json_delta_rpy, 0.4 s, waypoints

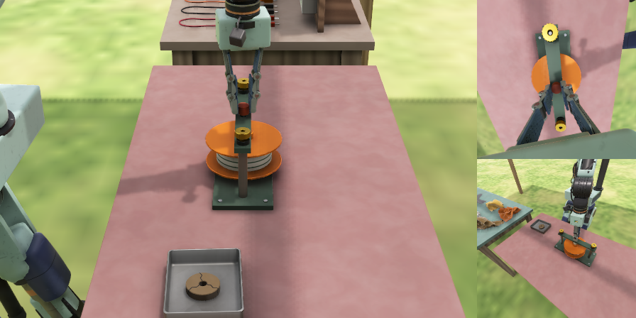R 468 254 159, 0 2 -100, -97 -23 0, 21. Base. Camera 570 -1074 805, -7 86 -50, 100 8 -1

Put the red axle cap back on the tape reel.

{"arm": {"position": {"x": 0.0, "y": 0.0, "z": -16.5}, "grip": 0.00}, "base": {"forward": -0.1, "left": -0.1, "turn_left": 0.0}}
